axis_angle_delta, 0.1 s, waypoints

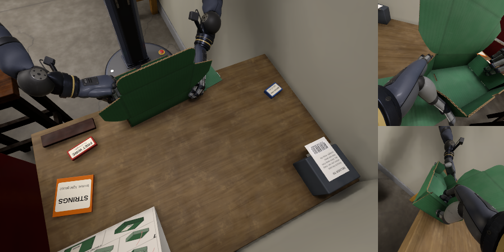R 561 -224 52, 21 24 -95, -1 97 25, 14, tips 14 35 123, 23 64 125, 6 64 124, -10 43 55, -23 42 51. L 569 -2 35, -6 -81 -59, -100 7 2, 96, tips 15 36 106, 21 -130 106, 4 -131 108, -12 -131 104, -31 -125 84. Base. Camera 957 -207 631, -32 23 -92, 48 87 5

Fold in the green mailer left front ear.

right position: -0.1 0.1 -0.5; rotation: -0.14 0.76 0.63 0.7; gripper: 0.1; thumb: 1.0 3.3 -1.6; index: -0.2 -1.8 -0.7; middle: 0.0 -1.6 -0.8; ring: 0.0 0.0 0.0; little: 0.0 0.0 0.0
left position: 0.0 -0.2 0.0; rotation: 0.64 0.74 -0.21 0.1; thumb: 0.1 0.0 0.0; index: 0.0 0.1 0.2; middle: 0.0 0.0 0.0; ring: 0.0 0.0 0.0; little: 0.0 0.1 0.1
base: 0.0 0.0 0.0
